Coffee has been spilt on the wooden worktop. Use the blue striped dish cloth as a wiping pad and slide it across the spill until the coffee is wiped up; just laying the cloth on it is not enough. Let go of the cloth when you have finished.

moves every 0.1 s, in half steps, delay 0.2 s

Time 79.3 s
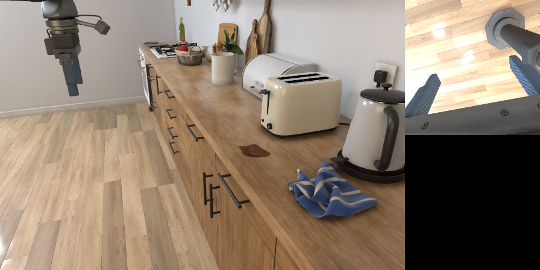C524 R421548430500600500527500404110

hold
R518504495
R548508489501500498497
R580514482502500494500
R601516476502500494496
R613518472500500493500
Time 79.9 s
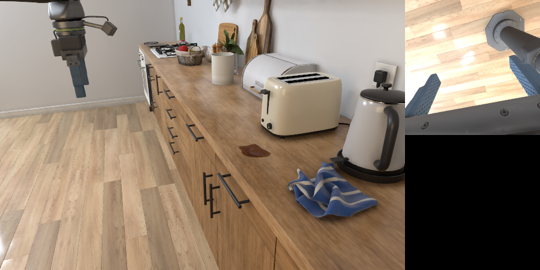C524 R430549428501600501527500404107

R617520470501500491500
R613520472501500491500
R616520472503500492496
R617520473503500492500
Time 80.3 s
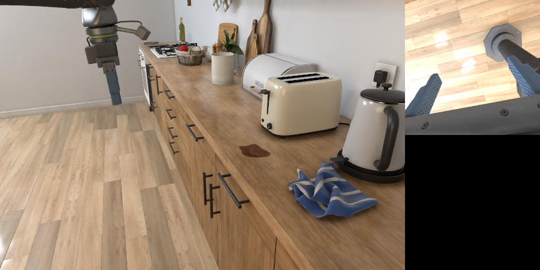C524 R453553423506600502527500404106

R618518471501500491500
R614520474501500491500
R616520472501500491497
R617520473501500491500
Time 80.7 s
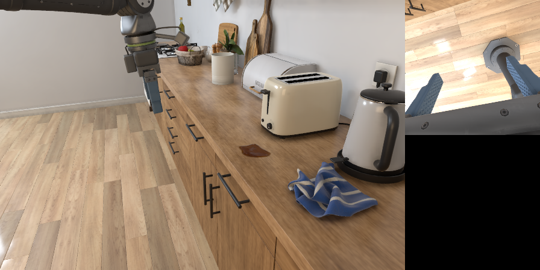C524 R480558416511599504527500404099

R616522475501500491500
R614524474503500492500
R617526473503500492497
R614530474501500491500
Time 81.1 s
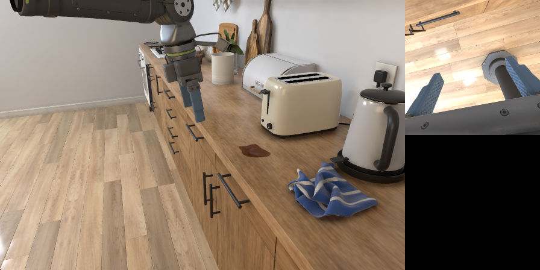C524 R500561412516599505527500404099

R613534475501500491500
R613540475501500491500
R611542476501500491497
R608544476501500491500
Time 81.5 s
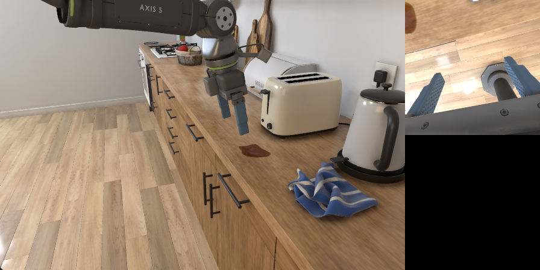C524 R524568406520598506527500404096

R608548476503500492500
R605552477503500492500
R603556476503500492497
R591550480501500491500
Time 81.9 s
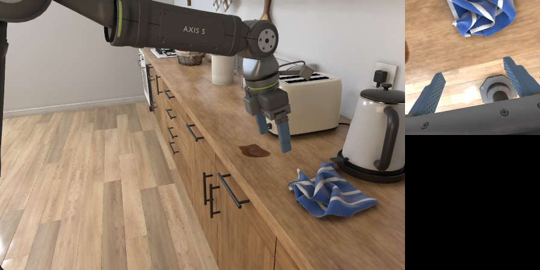C524 R546578401525597507527500404093

R574544483503500492500
R546528493
R521512497
hold
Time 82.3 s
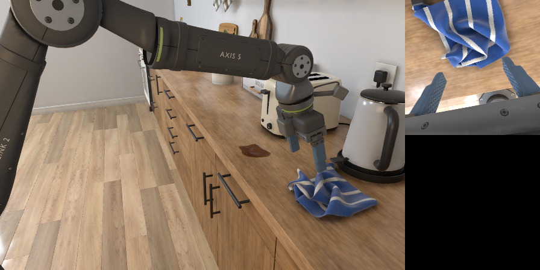C524 R561587397529595509527500404090

hold
hold
hold
R515526506
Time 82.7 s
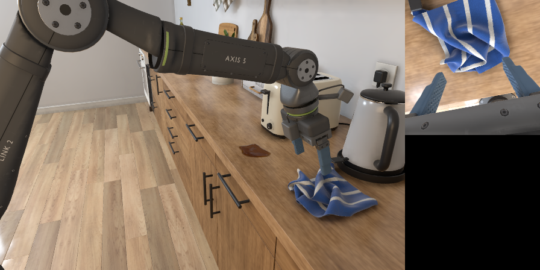C524 R562587398530595509527500404090

R534550511
R549576514
R549578514
R544582513
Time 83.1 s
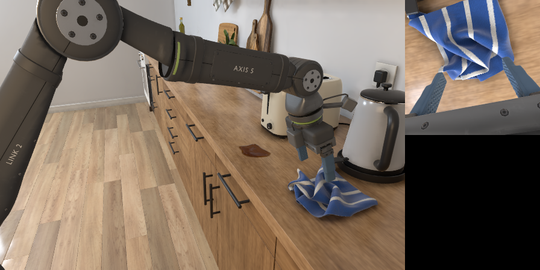C524 R567596399529595509527500404090

R535572512
R523552508
R513538506498500499490
R505518503498500499490
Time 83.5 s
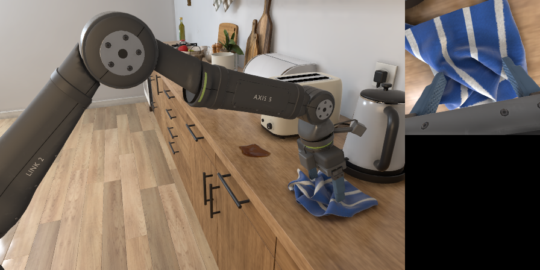C524 R575611402529595509527500404090

R501508503500500500490
hold
R498502503
R498502503502500501490
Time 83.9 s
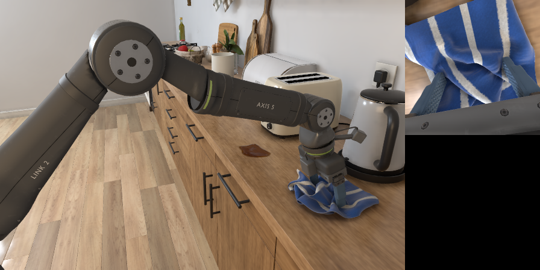C524 R575613402530595508527499404080

R496502502500500500490
R497504501500500500490
R496504502502500501490
R498502503502500501490
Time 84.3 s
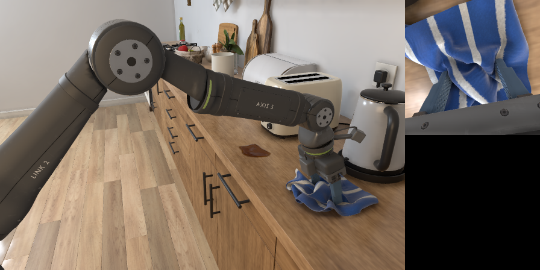C524 R575613403530595508528499404061

R498502503500500500490
R499504502500500500490
R498504499502500501490
R498504499502500501490
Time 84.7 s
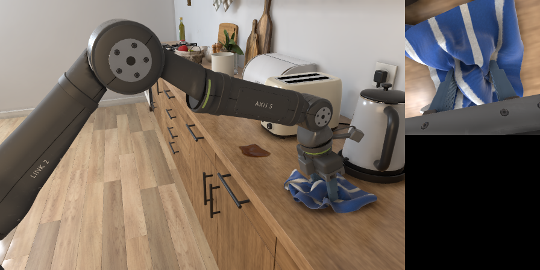C524 R575613403530595508528499404041

R500504500500500500490
R500504500500500500490
R500504500502500501490
R498504499502500501490
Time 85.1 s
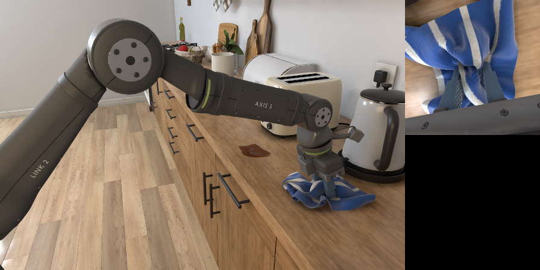C524 R575613403530595508528499404021

R497504501500500500490
R481504521500500500494
R459504550499502502494
R440506571
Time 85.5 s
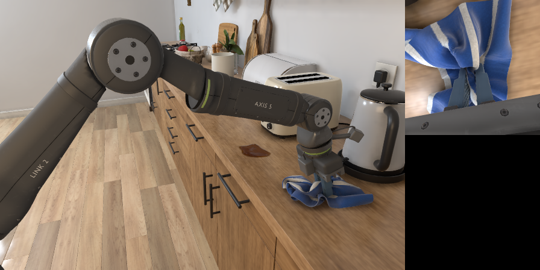C524 R574612404530595509528500404007

R430504583502500501500
R427504583
R426506585
R426504588
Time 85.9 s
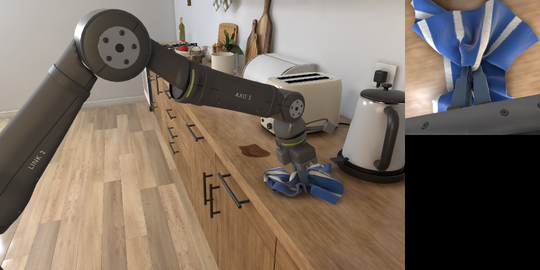C524 R559612422530595509527500404006

R430504586499500502500
R436506587
R447506582
R457504582
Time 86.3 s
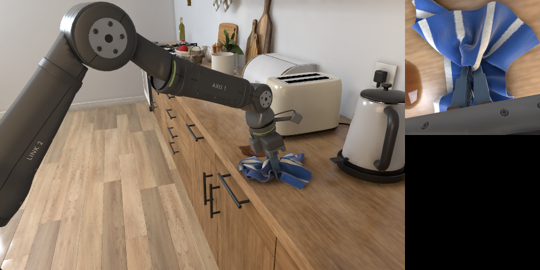C524 R547612437530595508527499404006

R466504579
R473506579
R476504578
R478504579
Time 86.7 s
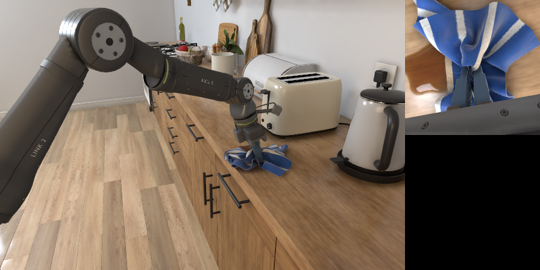C524 R540613453530595508527500404006

R478504579
R477506581
R476506578
R485504576
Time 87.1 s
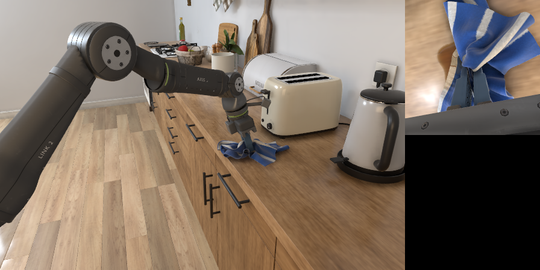C524 R535613469530595508527499404007

R495504569
R508506539
R521506495
R530504452
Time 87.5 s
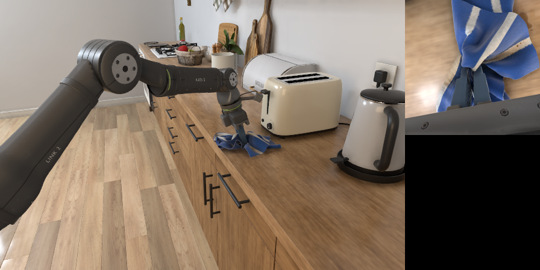C524 R534613481530595508527499404007

R529504425502500501490
R527504410500500500500
R526504411
R529504421
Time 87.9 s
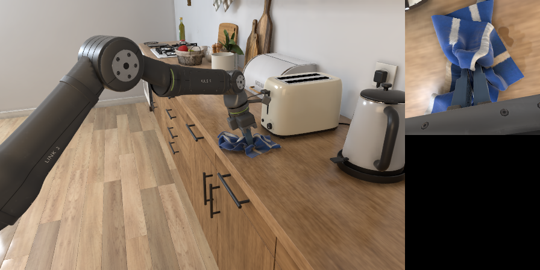C524 R539613469530595509528501404005

R530504441
R524504482
R513504528
R496504570
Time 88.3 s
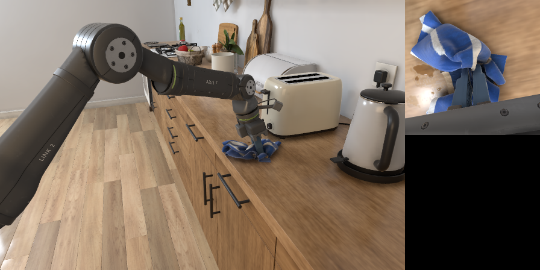C524 R545613458530595509528500404005

R482504591
R473504600
R471504604
R482504591
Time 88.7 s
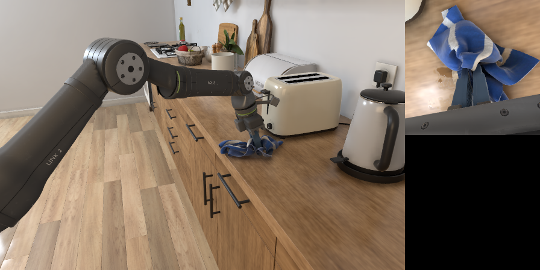C524 R542613474530595508527499404005

R492504579
R510504531
R526504476
R537504424
